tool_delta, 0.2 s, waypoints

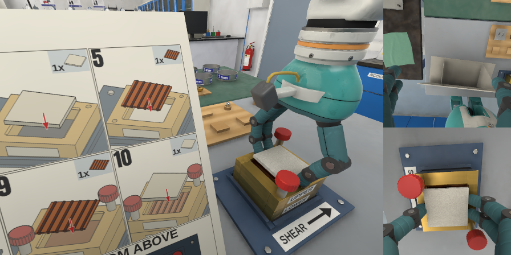R 141 180 187, 0 100 1, -42 0 91, 55, tips 0 -37 145, 12 36 146, -12 36 146. L -353 -168 183, 0 100 0, 91 0 42, 126, tips 0 75 145, 12 -74 147, -12 -74 147. Base. Head -25 33. Camera 257, 0 54 84, 100 0 0

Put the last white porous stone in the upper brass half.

R500500500500500500503t500498500i500503500m500503500 L500500500 B500500500
